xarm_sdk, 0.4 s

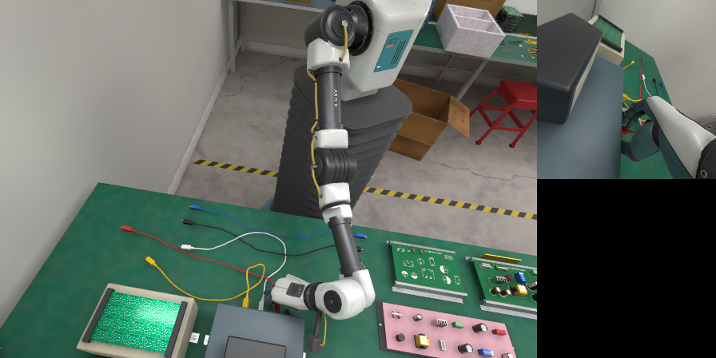R 452 -484 73, 2 -7 -100, -80 -61 3, 28, tips 15 26 124, 24 69 126, 6 69 125, -10 40 64, -22 40 58. Base. Camera 588 -650 870, -53 32 -78, 42 90 8
arm.set_servo_cartesian([452.5, -483.5, 72.9, 178.3, -3.8, -52.6])
arm.set_gripper_position(248)
arm.move_thumb(15.0, 25.6, 124.4)
arm.move_index(23.7, 68.6, 125.7)
arm.move_middle(6.0, 68.7, 125.4)
arm.move_ring(-9.9, 40.0, 64.1)
arm.move_little(-21.9, 40.1, 57.8)
base.move(0.0, 0.0, 0.0)

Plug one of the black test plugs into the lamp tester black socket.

arm.set_servo_cartesian([447.2, -479.4, 90.0, 178.3, -4.2, -48.4])
arm.set_gripper_position(250)
arm.move_thumb(14.6, 26.2, 124.6)
arm.move_index(23.6, 68.8, 125.8)
arm.move_middle(6.0, 68.2, 125.3)
arm.move_ring(-9.9, 40.4, 65.3)
arm.move_little(-21.6, 39.9, 58.4)
